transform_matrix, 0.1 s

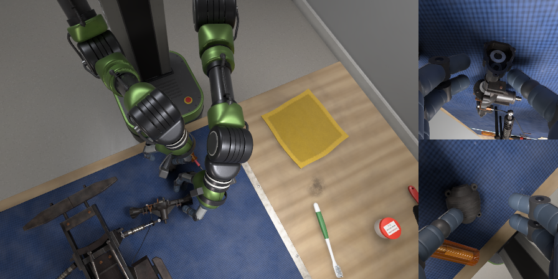R 623 -144 42, -16 -28 -95, -60 -73 32, 45, tips 0 -34 146, 12 28 147, -12 28 147. L 743 -139 29, -19 -47 -86, 98 -17 -12, 36, tips 0 28 145, 12 -26 147, -12 -26 147. Camera 847 -165 722, -30 21 -93, 44 90 6
right matrix: 0.785 -0.599 -0.157 0.623 -0.617 -0.735 -0.282 -0.144 0.054 0.318 -0.946 0.042; gripper: 0.045; thumb: 0.000 -0.034 0.146; index: 0.012 0.028 0.147; middle: -0.012 0.028 0.147
left matrix: 0.093 0.978 -0.187 0.743 0.864 -0.172 -0.474 -0.139 -0.496 -0.117 -0.861 0.029; gripper: 0.036; thumb: 0.000 0.028 0.145; index: 0.012 -0.026 0.147; middle: -0.012 -0.026 0.147

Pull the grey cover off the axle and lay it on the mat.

right matrix: 0.784 -0.603 -0.145 0.622 -0.618 -0.739 -0.269 -0.144 0.055 0.301 -0.952 0.039; gripper: 0.041; thumb: 0.000 -0.030 0.146
left matrix: 0.093 0.978 -0.187 0.743 0.864 -0.172 -0.474 -0.139 -0.495 -0.117 -0.861 0.029; index: 0.012 -0.026 0.146
